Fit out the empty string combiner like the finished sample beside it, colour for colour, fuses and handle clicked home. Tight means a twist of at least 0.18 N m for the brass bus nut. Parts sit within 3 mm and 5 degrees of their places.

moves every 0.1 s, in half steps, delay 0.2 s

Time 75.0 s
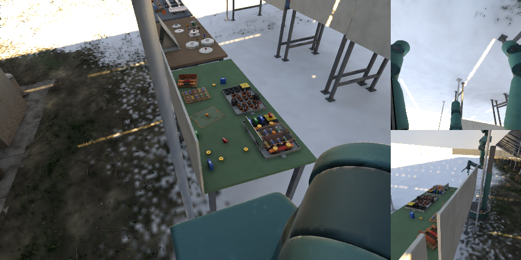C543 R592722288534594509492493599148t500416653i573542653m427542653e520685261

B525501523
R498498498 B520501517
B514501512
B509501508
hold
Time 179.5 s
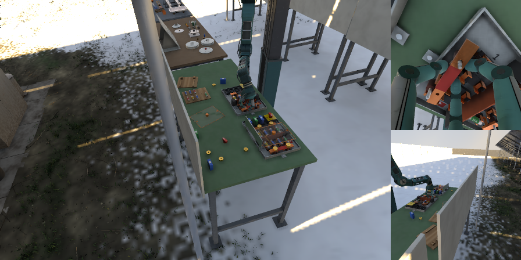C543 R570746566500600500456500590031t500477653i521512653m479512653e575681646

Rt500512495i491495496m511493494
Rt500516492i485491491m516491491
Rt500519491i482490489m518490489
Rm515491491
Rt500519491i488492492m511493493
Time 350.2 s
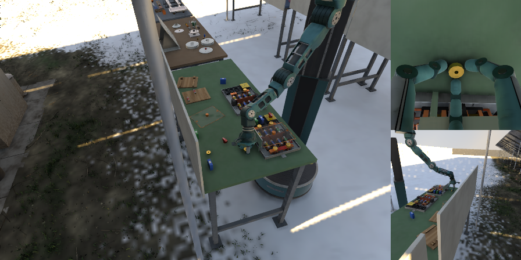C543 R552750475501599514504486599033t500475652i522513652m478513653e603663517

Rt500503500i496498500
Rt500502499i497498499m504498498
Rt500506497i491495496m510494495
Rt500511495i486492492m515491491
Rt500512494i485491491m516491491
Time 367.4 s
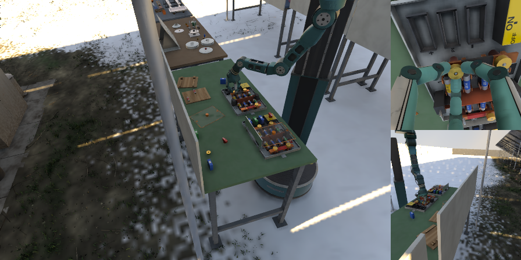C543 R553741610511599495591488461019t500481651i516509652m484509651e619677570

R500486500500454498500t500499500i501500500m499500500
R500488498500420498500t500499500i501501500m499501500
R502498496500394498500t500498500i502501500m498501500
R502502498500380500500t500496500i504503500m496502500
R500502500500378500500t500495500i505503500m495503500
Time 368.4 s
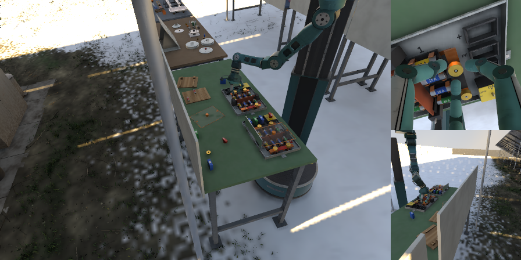C543 R553740609507599511554487583034t500475652i522513652m478513652e611670579

R502498500498380498500
R500498500498380498500
R500500500500380500500
R500500500500378500500
R500500500500378498500
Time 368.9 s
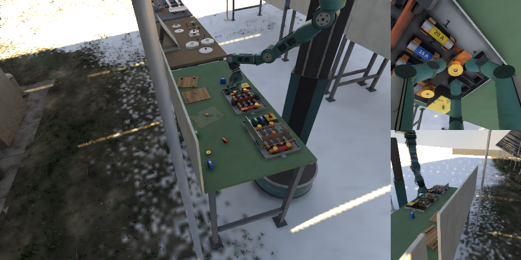C543 R553740610493599511443487582036t500473652i523513652m477513652e601661583

R500498500500380498500
R500500500500380498500
R500500500500380500500
R500500500500378500500
R500500500500378498500
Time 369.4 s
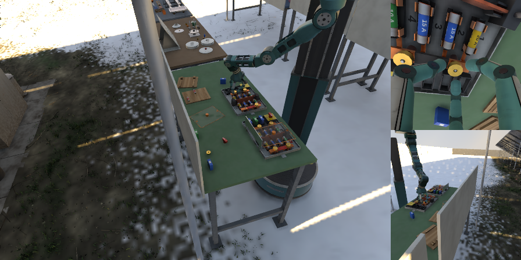C543 R553740610488599499401488488036t500473652i523513652m477513652e598661579

R500500500500380498500
R500504500500380500500
R500506500500380500500
R500508500500380500500
R500506500502398500500
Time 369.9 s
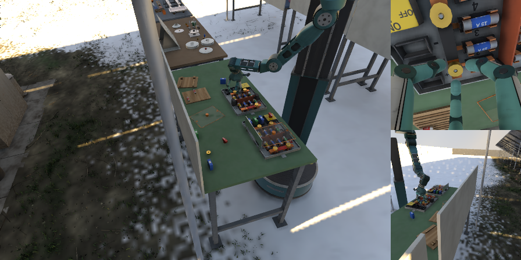C543 R553740610496599488464488407036t500473652i523513652m477513652e606670572

R502504500502440500500
hold
hold
R500502500
hold
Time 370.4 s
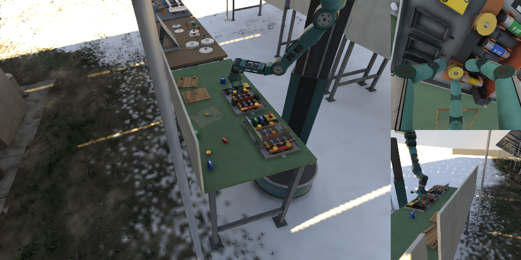C543 R553741610503599489522488403036t500473652i523513652m477513652e613675569

hold
Rt500504500i497498500m503498500
Rt500505500m504498500
Ri497498500m504498500
Rt500505500i497498500m504498500
Rt500504500i497498500m504498500
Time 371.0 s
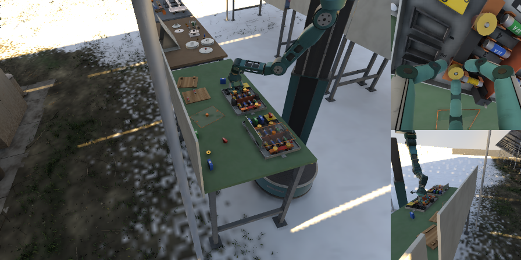C543 R553741610503599489521488403031t500476652i521512652m479512652e613675569

Ri497498500
Rt500502499i497498499m503498499
Rt500506497i493496497m508495496
Rt500508496i490494495m511494494
Ri491495495
R500498500500516502500
R502498498500558502500
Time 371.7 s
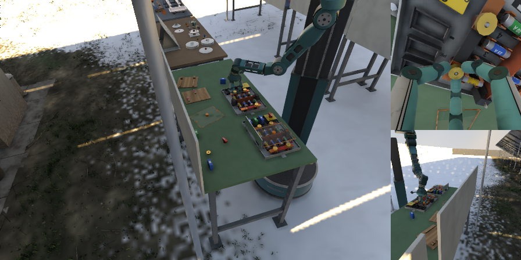C543 R553741610503599489521488403021t500482652i516509652m484509652e613675569

R502496498498596502500
R502496498498612500500t500508497
R502498498500614500500t500510496i490494495m512493494
R500496498500614500500t500511495i489493494m513492492
R500496498500614500500i488493494m514491492
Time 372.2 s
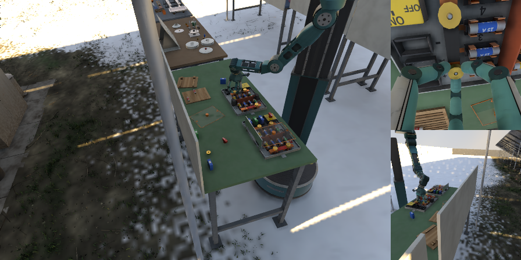C543 R553741610494599489456487411020t500481652i516509651m484509652e609671571

R500496498498614500500
R500496498498614500500
R500496498498614500500
R498496498500614500500
R498496498500616500500
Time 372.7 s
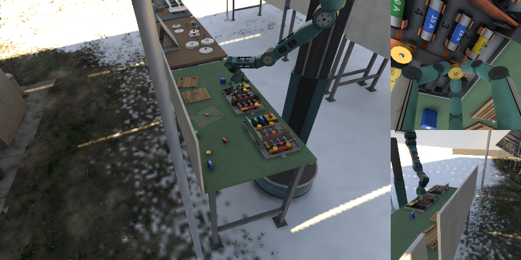C543 R553741610487599499401487491020t500482652i516509651m484509652e599662577

R498496498500616500500
R498496498498614502500
R498496500498614502500
R498496500500614502500
R498496500500614500500
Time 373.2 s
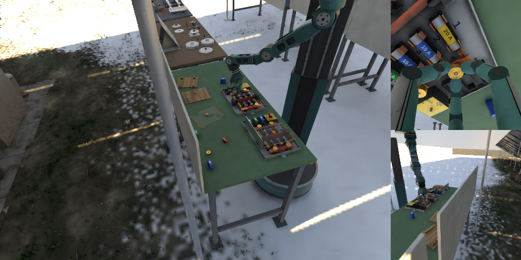C543 R553741610493599510441487580020t500482652i516509651m484509652e598659583

R498496500500614502500m514491492
R498496500500614502500m513491492
R498496500500616502500m513491492
R498496502500616500500m513490492
R498496502500614500500t500511495i488492493m514490492
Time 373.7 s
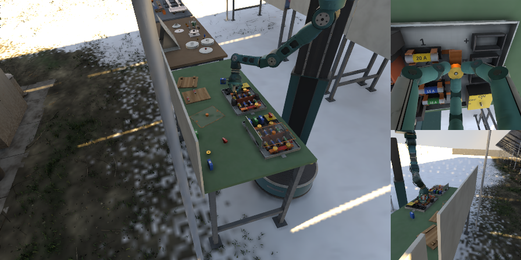C543 R553741610504599512537488592020t500482652i516509651m484509652e608667581

R500498502500614500500i489493494m513490492
R500496502500614502500i489492494m513490492
R500496502500614500500m514490492
R500496500502614500500m514490492
R500496500502598500500i488492493m513490492
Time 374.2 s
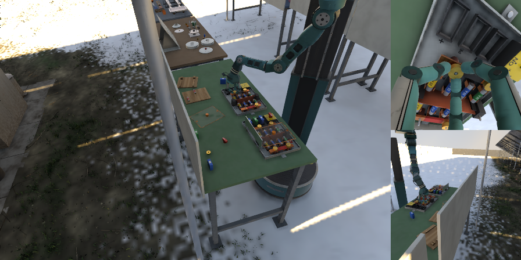C543 R553741610512599501598488516020t500482652i516509651m484509652e617675574

R500496500502556502500i488492493m513490492
Rt500509496i490493494m512491493
R500496500500502500500t500508496i491494495m510492494
Rt500507497i493495496m508493495
R500494500500494500500t500504498i496497498m505495497
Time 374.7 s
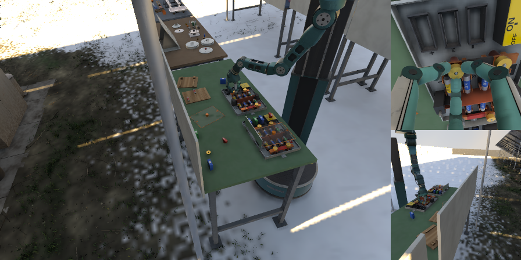C543 R553741610510599496592489461020t500482652i516509651m484509652e619677570

R500490500500480500500t500501500i499499500m501499500
R500486498500456500500t500499500i500500499m499500500
R502490498500422498500t500498500i501500500
R504500496498396498500t500497500i502501500m498501500
R502504498498386500500t500493500i506503501m494503500
R500502500500384500500
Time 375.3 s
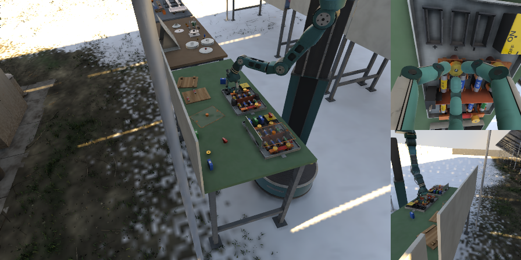C543 R553739610511599498598489482021t500482652i516509651m483510652e618676572

R500500498500384500500t500496501
R500500498500386500500t500498501m498501501
R502500500500384500500i501501500
R502500500500384500500
R500498500500384500500
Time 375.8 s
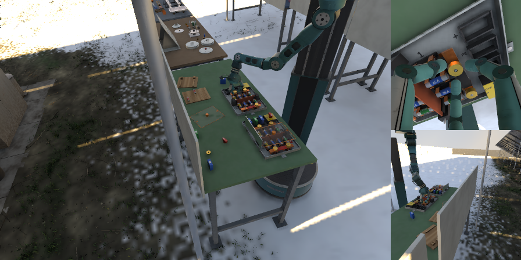C543 R553740609507599510559488580035t500474653i522513652m478513652e612671579

R500500500500386500500
R500500500500386500500
R502500500500384498500
R502498500500384498500
R500498500500384500500
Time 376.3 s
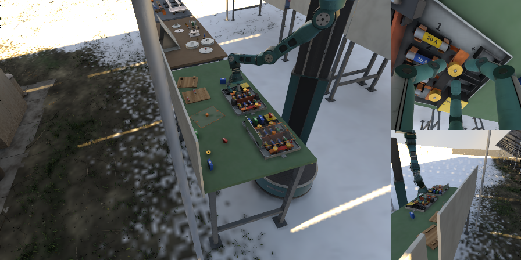C543 R553740610494599512461487591036t500474653i523513652m477513653e602662583

R500500500500386500500
R500500500500386500500
R500500500500384500500
R500500500502384500500
R500500500502384500500
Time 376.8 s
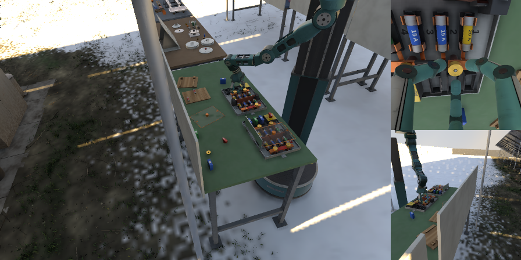C543 R553740610487599501402487514036t500474653i523513652m477513653e598660580

R500500500502384500500
R500502500502384498500
R500506500502386498500
R498508500500386500500
R500508500500402500500
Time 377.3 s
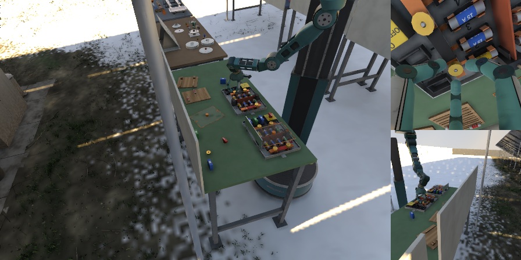C543 R553740610492599490438487422036t500474653i523513652m477513653e605669573

R502504500502444500500
R502502500
hold
hold
Rt500505500i497498501m505497500
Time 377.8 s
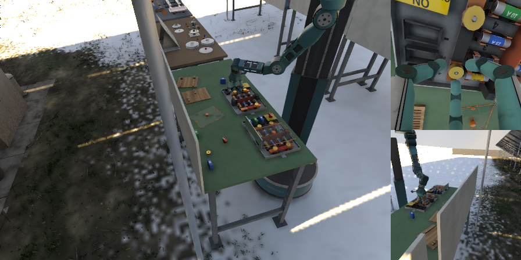C543 R553741610500599488499488401036t500474653i523513652m477513653e612673569

Rt500506500i496498501
Rt500506500i496497500m505497500
Rt500502499m502499499
Rt500504498i494496497m506496497
Rt500509497i489493495m512493495
